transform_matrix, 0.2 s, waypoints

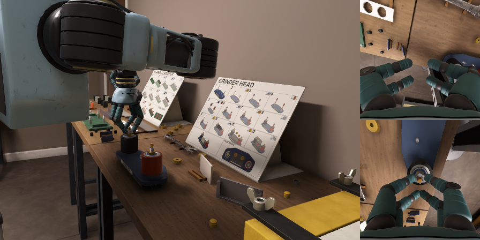R 340 114 110, 0 0 -100, -100 8 0, 13, tips 18 -15 130, 19 15 131, -19 5 128, -19 -6 128. L 423 261 205, 0 -1 -100, 2 -100 1, 24, tips 19 20 109, 19 -20 109, -19 -19 109, -19 20 109. Base. Camera -129 -654 334, 66 72 -21, 74 -67 3
right matrix: -0.076 -0.997 0.004 0.340 -0.997 0.076 0.003 0.114 -0.003 -0.003 -1.000 0.110; gripper: 0.013; thumb: 0.018 -0.015 0.130; index: 0.019 0.015 0.131; middle: -0.019 0.005 0.128; ring: -0.019 -0.006 0.128
left matrix: 1.000 0.016 0.000 0.423 0.016 -1.000 -0.007 0.261 0.000 0.007 -1.000 0.205; gripper: 0.024; thumb: 0.019 0.020 0.109; index: 0.019 -0.020 0.109; middle: -0.019 -0.019 0.109; ring: -0.019 0.020 0.109
base: 0.000 0.000 0.000

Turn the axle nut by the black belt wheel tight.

right matrix: -0.661 -0.751 0.003 0.350 -0.751 0.661 -0.001 0.110 -0.001 -0.003 -1.000 0.110; gripper: 0.000; thumb: 0.018 0.000 0.124; index: 0.019 -0.008 0.120; middle: -0.019 -0.008 0.121; ring: -0.019 0.008 0.121
left matrix: 1.000 0.006 0.002 0.423 0.006 -1.000 -0.002 0.261 0.002 0.002 -1.000 0.206; middle: -0.019 -0.020 0.108; ring: -0.019 0.020 0.108
